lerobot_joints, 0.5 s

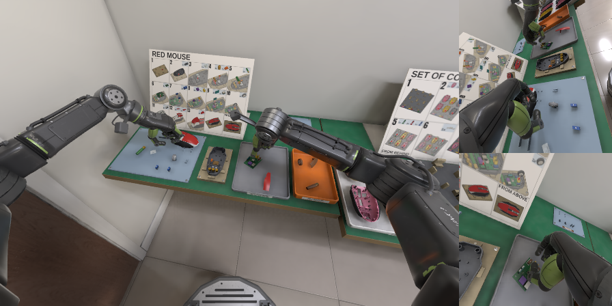R joints 65 28 -71 95 40 -86 86, 554 -94 28, -5 19 -98, 92 -37 -12, 7, tips 17 32 107, 18 63 108, 6 44 75, -10 40 66, -21 39 60. L joints 73 46 -72 75 104 -66 -49, 561 215 59, 1 0 -100, -33 94 -1, 7, tips 17 -31 107, 18 -63 108, 6 -43 74, -10 -40 66, -21 -39 59. Torso joints 379. Base. Head 0 48. Camera 103 1 522, 67 0 -74, 0 -100 0
{"right_j1.pos": 65.4, "right_j2.pos": 28.3, "right_j3.pos": -71.2, "right_j4.pos": 94.8, "right_j5.pos": 39.8, "right_j6.pos": -86.5, "right_j7.pos": 86.0, "right_grip.pos": 7, "right_thumb_x.pos": 17.5, "right_thumb_y.pos": 31.7, "right_thumb_z.pos": 106.7, "right_index_x.pos": 17.7, "right_index_y.pos": 62.7, "right_index_z.pos": 107.9, "right_middle_x.pos": 6.5, "right_middle_y.pos": 43.9, "right_middle_z.pos": 74.5, "right_ring_x.pos": -10.1, "right_ring_y.pos": 40.3, "right_ring_z.pos": 65.9, "right_little_x.pos": -21.4, "right_little_y.pos": 39.0, "right_little_z.pos": 59.8, "left_j1.pos": 72.9, "left_j2.pos": 45.8, "left_j3.pos": -72.2, "left_j4.pos": 74.8, "left_j5.pos": 104.2, "left_j6.pos": -65.5, "left_j7.pos": -49.5, "left_grip.pos": 8, "left_thumb_x.pos": 17.3, "left_thumb_y.pos": -30.8, "left_thumb_z.pos": 106.7, "left_index_x.pos": 18.0, "left_index_y.pos": -62.8, "left_index_z.pos": 107.7, "left_middle_x.pos": 6.3, "left_middle_y.pos": -43.2, "left_middle_z.pos": 73.8, "left_ring_x.pos": -10.4, "left_ring_y.pos": -40.3, "left_ring_z.pos": 65.9, "left_little_x.pos": -21.5, "left_little_y.pos": -39.2, "left_little_z.pos": 59.4, "t1.pos": 379.4, "forward.pos": 0.0, "left.pos": 0.0, "turn_left.pos": 0.0, "pan.pos": -0.1, "tilt.pos": 47.9}

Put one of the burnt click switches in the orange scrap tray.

{"right_j1.pos": 63.9, "right_j2.pos": 26.7, "right_j3.pos": -71.0, "right_j4.pos": 93.3, "right_j5.pos": 38.0, "right_j6.pos": -88.3, "right_j7.pos": 91.1, "right_grip.pos": 7, "right_thumb_x.pos": 17.5, "right_thumb_y.pos": 31.6, "right_thumb_z.pos": 106.8, "right_index_x.pos": 17.7, "right_index_y.pos": 62.9, "right_index_z.pos": 107.8, "right_middle_x.pos": 6.5, "right_middle_y.pos": 44.0, "right_middle_z.pos": 74.7, "right_ring_x.pos": -10.1, "right_ring_y.pos": 40.4, "right_ring_z.pos": 65.5, "right_little_x.pos": -21.1, "right_little_y.pos": 39.0, "right_little_z.pos": 59.8, "left_j1.pos": 72.9, "left_j2.pos": 45.8, "left_j3.pos": -72.1, "left_j4.pos": 74.8, "left_j5.pos": 104.3, "left_j6.pos": -65.5, "left_j7.pos": -49.5, "left_grip.pos": 8, "left_thumb_x.pos": 17.3, "left_thumb_y.pos": -30.4, "left_thumb_z.pos": 105.9, "left_index_x.pos": 18.0, "left_index_y.pos": -62.7, "left_index_z.pos": 108.2, "left_middle_x.pos": 6.3, "left_middle_y.pos": -43.3, "left_middle_z.pos": 74.0, "left_ring_x.pos": -10.5, "left_ring_y.pos": -40.4, "left_ring_z.pos": 65.8, "left_little_x.pos": -21.2, "left_little_y.pos": -39.2, "left_little_z.pos": 59.5, "t1.pos": 379.5, "forward.pos": -0.1, "left.pos": 0.2, "turn_left.pos": 0.0, "pan.pos": -0.3, "tilt.pos": 47.8}
